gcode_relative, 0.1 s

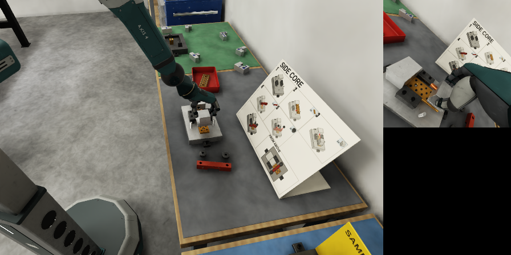R 374 -550 106, 3 2 -100, 43 -90 0, 38, tips 16 20 124, 22 72 125, 5 73 126. Base. Camera -272 -675 710, 67 18 -72, 26 -97 0

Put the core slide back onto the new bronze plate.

G91 G1 X0.0 Y0.4 Z-5.7 A-0.6 B0.8 C2.1 S22.8
